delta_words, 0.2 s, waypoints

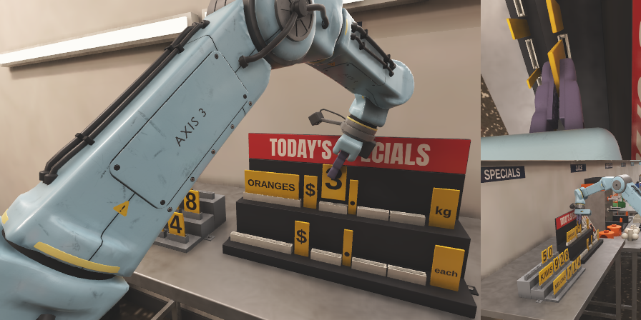R 199 160 565, -38 90 19, 45 0 90, 3. Base. Camera 357, -1 22 98, 100 3 0

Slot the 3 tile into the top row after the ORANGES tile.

R down 11 away 1 cw 1 close 3 B500501500
